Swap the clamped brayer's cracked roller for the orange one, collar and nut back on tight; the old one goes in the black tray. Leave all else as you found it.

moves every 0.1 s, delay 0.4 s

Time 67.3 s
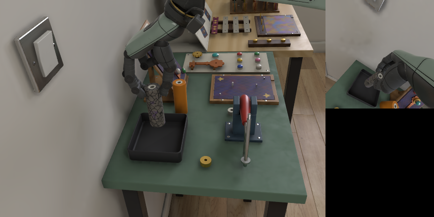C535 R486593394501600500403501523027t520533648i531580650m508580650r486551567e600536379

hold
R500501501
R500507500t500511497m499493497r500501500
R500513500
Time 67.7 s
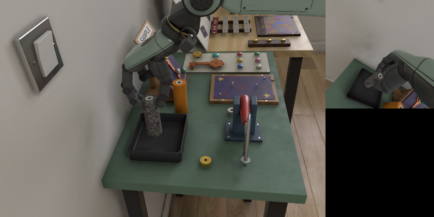C535 R484597394500600500403500526027t520533648i531580650m508580650r486551567e600536379

R500517500
R500517500
R500514500
R500510500t500509498i500496499m500495498
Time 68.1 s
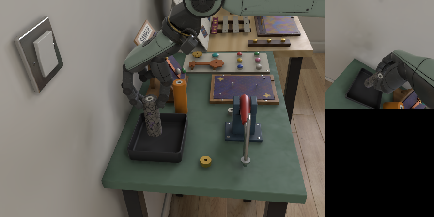C535 R485599394500600500403500526027t520533648i531580650m508580650r486551567e600536379

R500506500t500503499i500499499m500498499
R501503500t500499500i500501500m500501500
hold
Ri500501500m500501500
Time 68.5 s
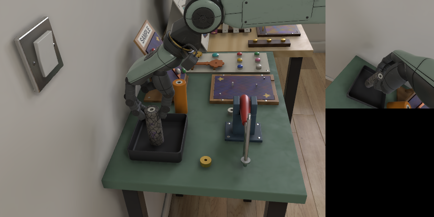C535 R484606394500600500403500526027t520533648i531580650m508580650r486552567e599535379

Rt500499500i500501500m500501500
Rt500498500i500503500m500503500
Rt500494500i500505500m500506500r500499503
Rm500505500r500497507
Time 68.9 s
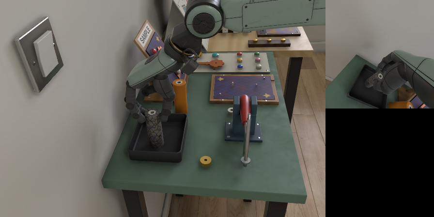C535 R485608394500600500403500526031t519531648i531581650m508581650r486552567e599535379

Rr500497508
Rr500498507
R500494500i500501500r500500505
R500486500r500500504
R502476504
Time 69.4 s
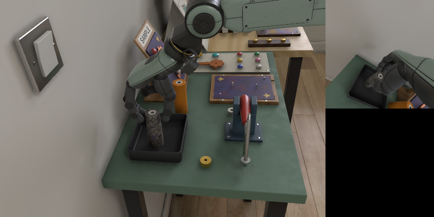C535 R485608394500600500403500526041t519526648i531586650m508587650r487549572e599535379

R506469511
R514477525500498500500
R522491539500497500500
R525499546500497499500
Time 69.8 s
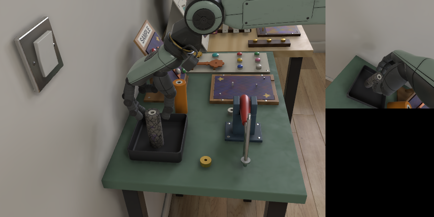C535 R485603395500600500403500526043t519525648i531587650m508587650r487548579e600536379

R525501546500497499500
R523502543500497500500
R521504538499497500500
R514508525500497500500
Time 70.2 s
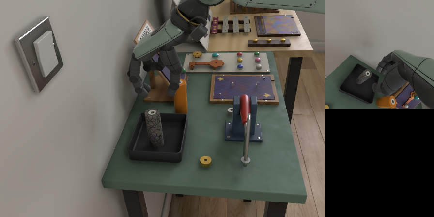C535 R492595408499600501403499523043t519525648i531587650m508587650r487548580e607540385

R507512512
R502510503
R500504500500500499500
hold
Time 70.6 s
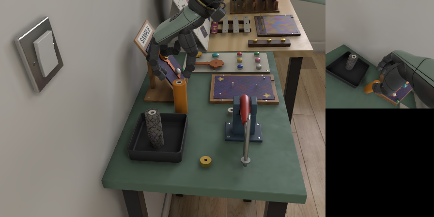C535 R501597426499600500402499518043t519525648i531587650m508587650r487548580e611542392

hold
R500505500
R500510500
R500513500
